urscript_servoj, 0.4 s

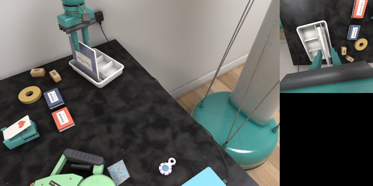R joints -24 24 23 5 15 -31 -124, 768 -282 895, 8 2 -100, 96 26 9, 28. Torso joints 735. Camera 914 376 1333, -33 -59 -74, -85 52 -3
servoj([-0.4216, 0.4226, 0.4030, 0.0821, 0.2672, -0.5359, -2.1701])
rq_move(190)
set_torso([0.735])

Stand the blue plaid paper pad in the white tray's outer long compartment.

servoj([-0.5487, 0.4145, 0.4911, 0.1056, 0.3368, -0.5658, -2.1677])
rq_move(139)
set_torso([0.736])
